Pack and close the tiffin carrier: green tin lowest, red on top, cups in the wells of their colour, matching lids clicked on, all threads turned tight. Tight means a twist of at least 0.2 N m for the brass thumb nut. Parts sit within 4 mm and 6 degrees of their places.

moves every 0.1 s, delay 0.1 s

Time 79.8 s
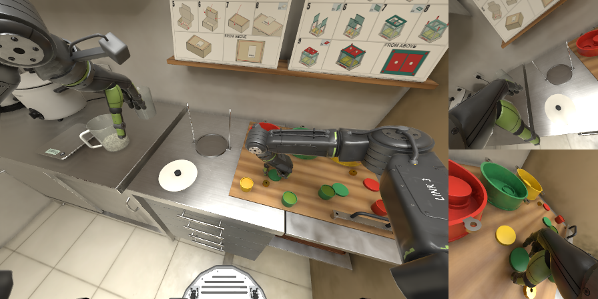C546 R553629342502600499600498504041t515508624i515586626m506543574r491540566l478539559e589559305 L443556331499600500501500400096t515512623i521394624m504394625r487393622l472396602e382545279 E500546

hold
hold
Rt500506501i500496500
R499500498t500506500
Ri500495500
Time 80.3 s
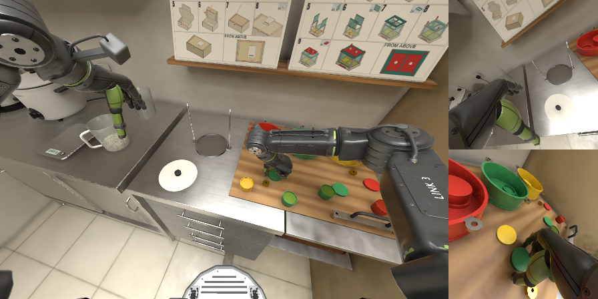C546 R553629342501600500600499504040t515509625i515584626m506543574r491540566l478539559e589558306 L443557331499600500501500400096t515512623i521394624m504394625r487393622l472396602e382545279 E500546

Ri500495500
Rt500503500
R499499498t500504500i500495500
R499492498i500495500
R500483497500498500500t500501500i500498500e500485501
R501479489500494500500t501506500i501494500m500500498r500500499l501501499e506476497
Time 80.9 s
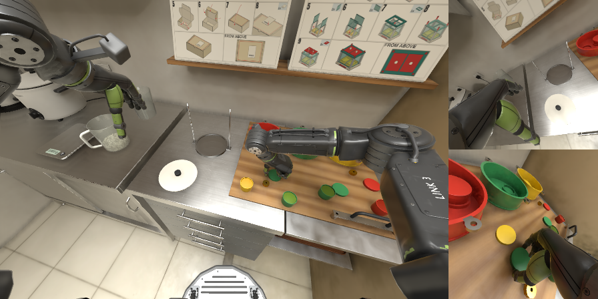C546 R553628342501600499600499504033t515513624i515580626m506543574r491540566l478539559e589557305 L443556331499600500501500400096t515512623i521394624m504394625r487393622l472396602e382545279 E500546

R502478479500489500500t501507499i501493499m500500497r500500497l501500497e511474494
R504480470500484500500t501508499i501492499m500500497l501500497e515471490
R505482464500480500500t500508499m500500497r500500497
R505484460499478500500m500500497r500500497l500500498
R505485460499479500500i500493499m500500497l500500498
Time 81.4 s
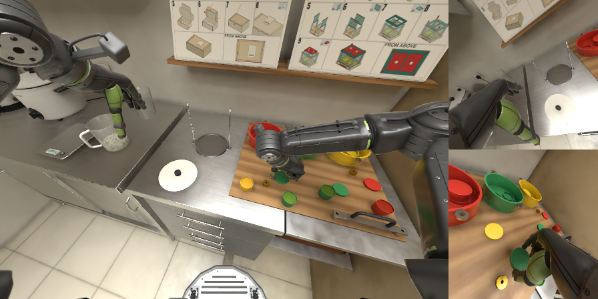C546 R555618330501600500596499528032t515514624i515579625m506543570r491540562l479539556e597543301 L443556331499600500501500400096t515512623i521394624m504394625r487393622l472396602e382545279 E500546

R504488465500483500500m500500497r499500497l500500498
R503490471500488499500
R502495483499494499500m500501498r500501498l500501498 L498500499
hold
hold
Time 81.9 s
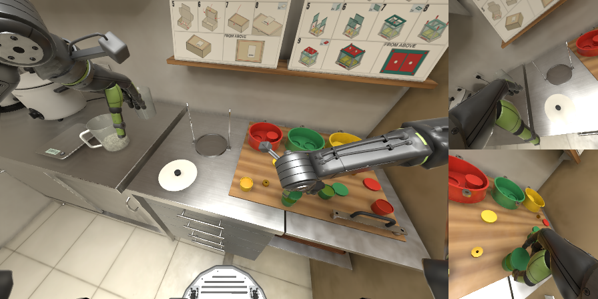C546 R558612314502600500584498553032t515514624i515579625m506544566r490540559l479539553e606540294 L443556331499600500501500400096t515512623i521394624m504394625r487393622l472396602e382545279 E500546

R498499499500500500500t501508500m500500499r499502499l500501499
R498501499t501507500
R499513499t501506500i501495500r500501500l500501500e498505503
R500525500t500505500m500500501r500500501l501500501e497513505
R500520500t500504500i500496500m500500502r500499502l501499502e497512504
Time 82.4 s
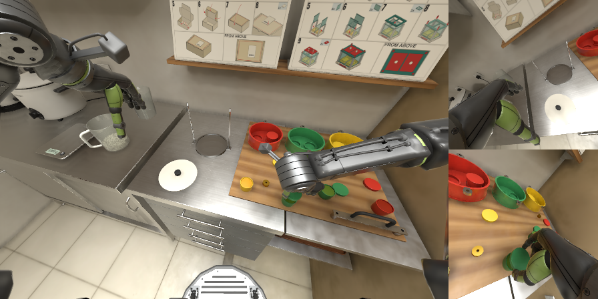C546 R558615314502600500584499554032t515514625i515579625m506544565r490542557l478541552e605541295 L443556331499600500501500400096t515512623i521394624m504394625r487393622l472396602e382545279 E500546

R499511499m500500503r500499503l501499502e500505502
R499506499t500503500i500497500m500500503l500499502
R499504499r500500502l500500502
R499502499m500500502
Rr500500501
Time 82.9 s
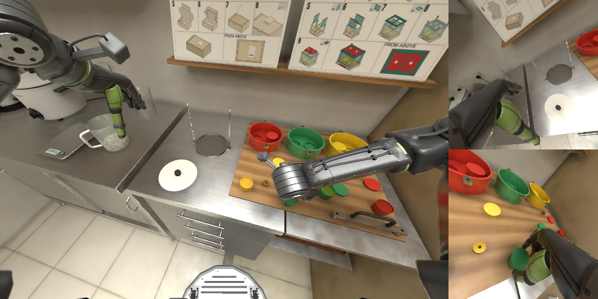C546 R558622314502600500584498554033t515514625i515579626m506544569r490541561l479540555e604545296 L443556331499600500501500400096t515512623i521394624m504394625r487393622l472396602e382545279 E500546

Rr500500501l500500501
Rm500500501
Rt500502500i500498500
Rt500501500i500499500
Rt500499500i500501500m500500499r500500499l500500499
Rt500497500i500503500
Rt500495500i500505500
Ri500505500m500500502r500500502l500500501
Rm500500503l501499502
Rm500500504l501499503
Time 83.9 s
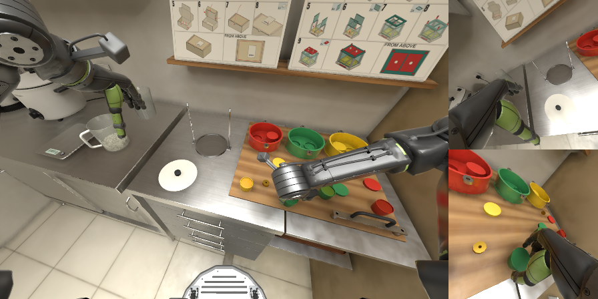C546 R558622314502600500584499554040t515509625i515585626m506544570r490541562l478540556e604545296 L443556331499600500501500400096t515512623i521394624m504394625r487393622l472396602e382545279 E500546

R499498499r500500502
R499492499l500500502
R497486498r500500502
R492488494r500499501
R486494490r500499501
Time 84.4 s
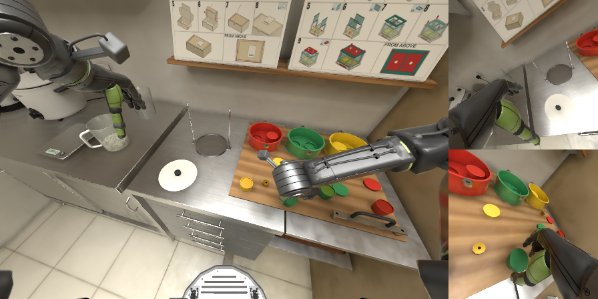C546 R558619314502600500584499554042t515508625i515586626m506544574r490541565l478539559e605544296 L443556331499600500501500400096t515512623i521394624m504394625r487393622l472396602e382545279 E500546

R482500487500500501500
R481503486
R488506491
R495508496
R499509499
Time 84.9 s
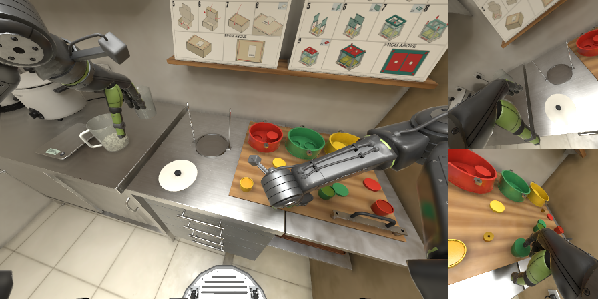C546 R550620309501600500584499554042t515508625i515586626m506544574r490540566l478539560e598546301 L443556331499600500501500400096t515512623i521394624m504394625r487393622l472396602e382545279 E500546

R500511499
R500511498i501499500
hold
hold
hold
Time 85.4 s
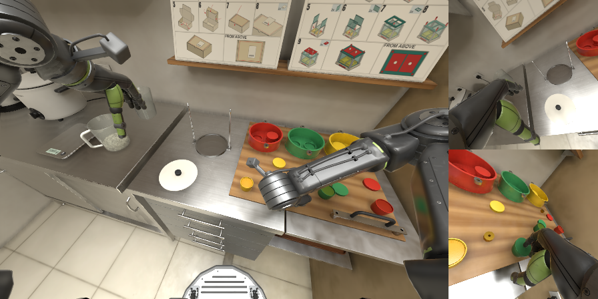C546 R551621310503600503584496554042t515508625i514586625m506544574r490540566l478539560e596547303 L443556332499600500501500400096t515512623i521394624m504394625r487393622l472396602e382545280 E500546

R499510498
R499511498i502500501
hold
hold
R499502499i502499502e505497496
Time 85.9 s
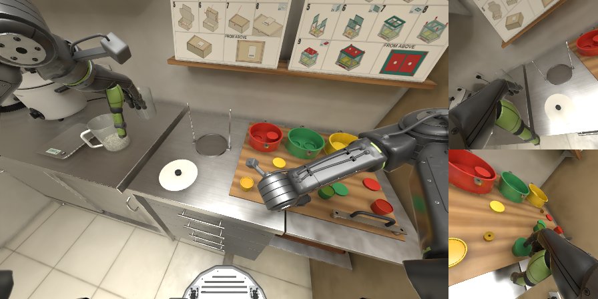C546 R550621310504600503584495554042t515508625i514586625m506544574r490540566l478539560e596547303 L443556332499600500501500400096t515512623i521394624m504394625r487393622l472396602e383545280 E500546

R499493499i503499502e505489495
R500490500e507490494
R502490501i500499500e510494493
R507495503i498500499
R512498507500500500500
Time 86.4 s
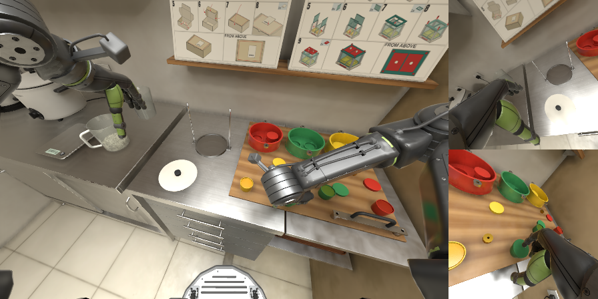C546 R551618310501600500584499554041t515508625i516585626m506544574r490540566l478539560e598543301 L443556331499600500501500400096t515512623i521394624m504394625r487393622l472396602e382545279 E500546

R515501509i499501499
R515504509
R509511505
R503516501
R500512499
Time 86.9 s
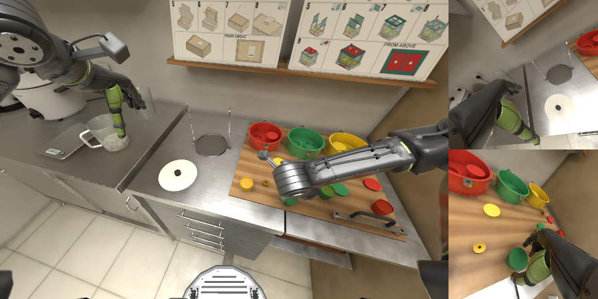C546 R558621314501600500584499554042t515508625i515585625m506544574r490540566l478539560e605544296 L443556331499600500501500400096t515512623i521394624m504394625r487393622l472396602e382545279 E500546

R499504499
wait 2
Rt500503499i500494500
hold
Rt500504500i500495500
Rt500504500i500495500
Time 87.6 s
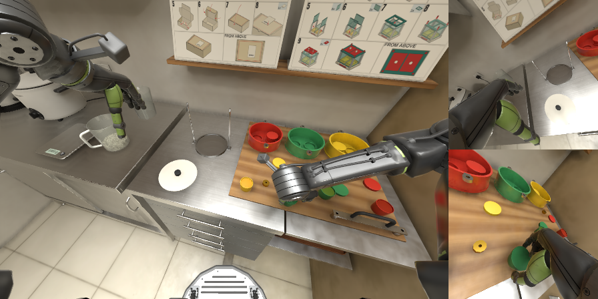C546 R558624314501600500584499554037t515510624i515581625m506544574r490540566l478539560e605546296 L443556331499600500501500400096t515512623i521394624m504394625r487393622l472396602e382545279 E500546

Rt500504500i500495500
Rt501500500i500499500
Rt501504500i501496500m500500499r500500499l500500499
Rt500506500i501495500m500500497r500500497l501500497
R499497499t500507500i501494500
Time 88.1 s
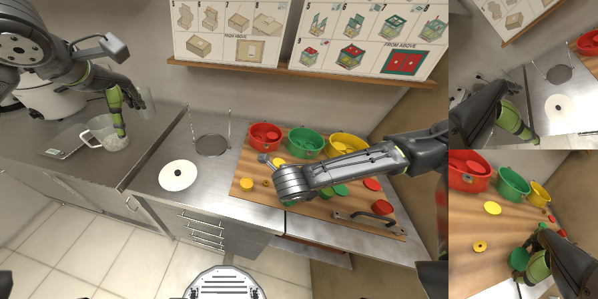C546 R558624314501600500584499554034t515512624i515578625m506544573r490540565l478539559e605546296 L443556331499600500501500400096t515512623i521394624m504394625r487393622l472396602e382545279 E500546

R499488499500499500500i500494499m500500497r500500497l501500497
R500478500m500500497r500500497e505485494
R503471505500496500500m500500497l500501498e508480489
R508468513500494499500m500500497r500501498
R516470524500491499500
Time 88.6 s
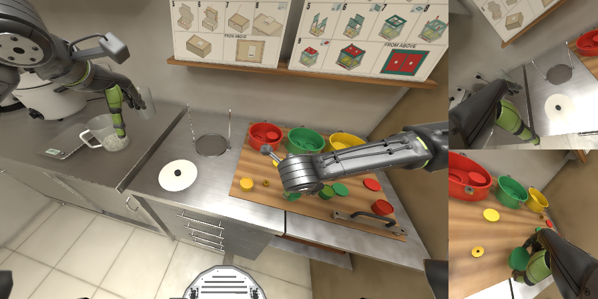C546 R559614316501600500582499557033t515513625i515578625m506544568r490540561l479540555e607541293 L443556331499600500501500400096t515512623i521394624m504394625r487393622l472396602e382545279 E500546

R522476534500489500500
R526484540501487500500r499501499l500501499
R528491542501486500500e517501478
R528495543501486499500e512502484
R528497543501485499500e509504488
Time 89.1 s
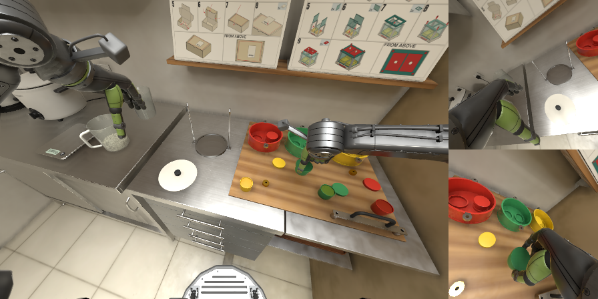C546 R573604337501600499567500574033t515513625i515578625m506544567r490541559l478541554e618537280 L443556331499600500501500400096t515512623i521394624m504394625r487393622l472396602e382545279 E500546

R528498543501485500500
R529499543501485500500
R529499543501486500500
R528499543501487499500
R527500542501487499500e492502513
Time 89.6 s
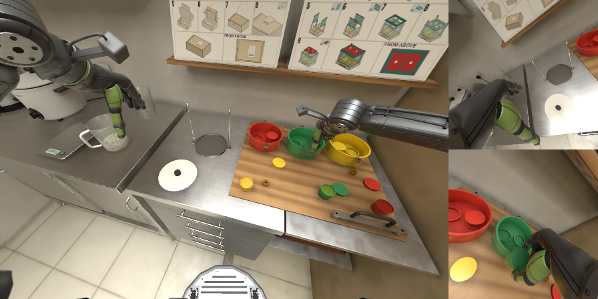C546 R589604361501600499545500589033t515513625i515578625m506544567r490541559l478541554e621539276 L443556331499600500501500400096t515512623i521394624m504394625r487393622l472396602e382545279 E500546

R526501541501488500500
R523503536501491500500
R518504529501494500500
R509502516501496500500
hold
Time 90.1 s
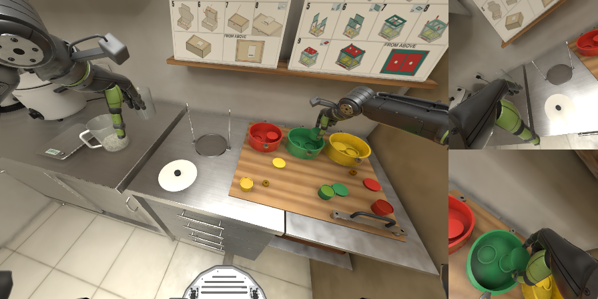C546 R602605380501600500529500596033t515513625i515578625m506544567r490541559l478541554e617542283 L443557331499600500501500400096t515512623i521394624m504394625r487393622l472396602e381545279 E500546

hold
hold
hold
hold
R497500499
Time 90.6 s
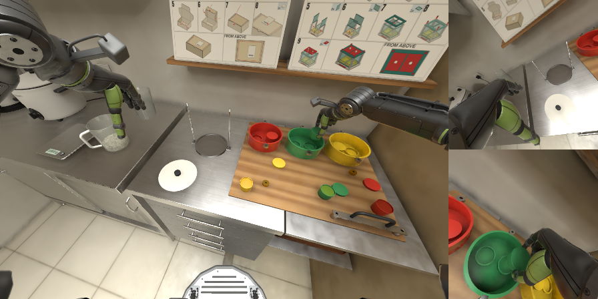C546 R602605381501600500528499596033t515513625i515578625m506544567r490541559l478541554e616542283 L443556331499600500501500400096t515512623i521394624m504394625r487393622l472396602e381545279 E500546

hold
R498499498
hold
hold
hold
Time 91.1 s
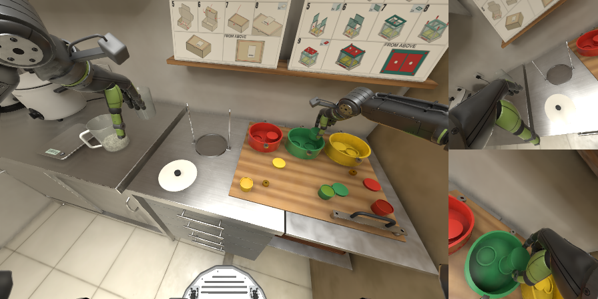C546 R601606381501600500528499596033t515513625i515578625m506544567r490541559l478541554e616542284 L443556331499600500501500400096t515512623i521394624m504394625r487393622l472396602e382545279 E500546

R501504499499501500500t499506499
R503510499
R502516498
R500518498500500500500
R499519498
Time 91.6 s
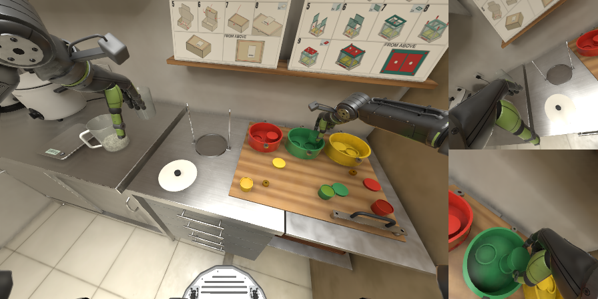C546 R603612381501600499528501596033t514513624i515578625m506544567r490541559l478541554e616544284 L443556331499600500501500400096t515512623i521394624m504394625r487393622l472396602e382545279 E500546

R498517499e495506506
R498514498500500500500
R498509498
R499507498
R499505498
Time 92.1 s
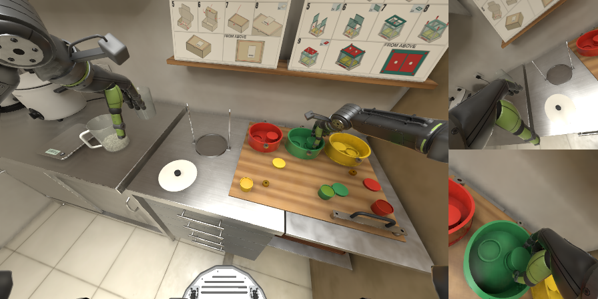C546 R602620381501600499529501596033t514513624i515577625m506544567r490541559l478541554e615547286 L443557331499600500501500400096t515512623i521394624m504394625r487393622l472396602e382545279 E500546

R499503498
R499500499
Rt502506500
hold
Rt501505500i501496500
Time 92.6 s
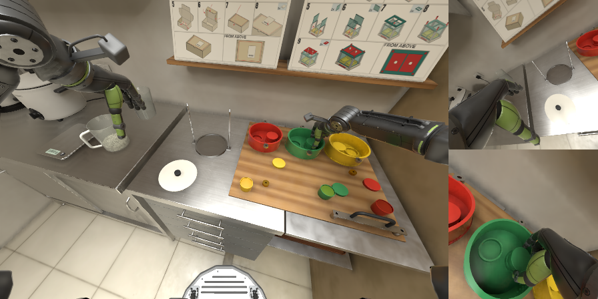C546 R603621381501600499529501596033t514513624i515577625m506544567r490541559l478541554e615548286 L443557331499600500501500400096t515512623i521394624m504394625r487393622l472396602e382546279 E500546

Rt499502500i500499500
Rt499499500i500501500
Rt499497500i500503500
Rt500496500i500504500
hold
Rt500499500i500503500m500500503r500500502l500499502
Ri500502500m500499505l500499504
R499496498t501501500m500500505
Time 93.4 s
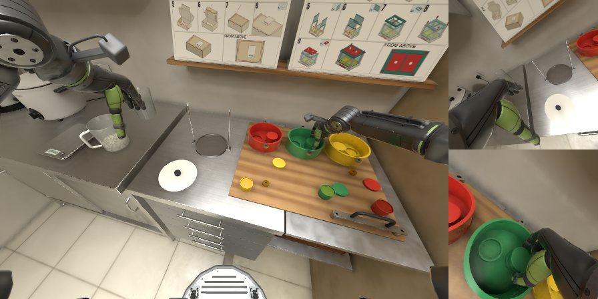C546 R603621381501600499529501596040t514509624i515582625m506544567r490541560l478541554e615548286 L443557331499600500501500400096t515512623i521394624m504394625r487393622l472396602e382545279 E500546

R499485499i500501500m500500504r500500502l501499503
R497471498500501500500l501499502
R490463494500506500500m500500502r500500502
R481463489500511500500r500500502e497482500
R468473482500517500500r500500502l500500501e492481505
